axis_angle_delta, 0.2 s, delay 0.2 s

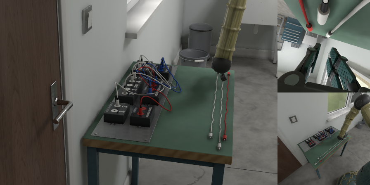R 553 -504 67, -9 -95 -31, 100 -9 0, 28. Camera 845 1581 802, 5 -91 -40, -100 -6 2

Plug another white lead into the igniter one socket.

position: 0.1 0.1 -1.6; rotation: 0.01 0.00 -1.00 2.7; gripper: 1.7
